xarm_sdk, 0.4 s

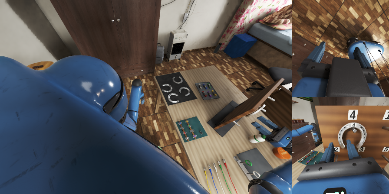R 655 -241 1004, 18 98 0, 97 -17 18, 40. L 380 458 742, 0 0 -100, 0 -100 0, 94. Base. Camera 80 51 1520, 39 41 -83, 72 -69 0
right.set_servo_cartesian([655.3, -240.7, 1004.0, 90.4, -79.4, 169.5])
right.set_gripper_position(365)
left.set_servo_cartesian([379.6, 457.7, 742.4, -180.0, 0.0, 0.0])
left.set_gripper_position(850)
base.move(0.0, 0.0, 0.0)

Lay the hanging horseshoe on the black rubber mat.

right.set_servo_cartesian([659.9, -207.7, 1003.7, 90.1, -79.5, 169.8])
left.set_servo_cartesian([379.7, 457.8, 742.0, -180.0, 0.0, 0.0])
base.move(-0.1, -0.1, 0.0)
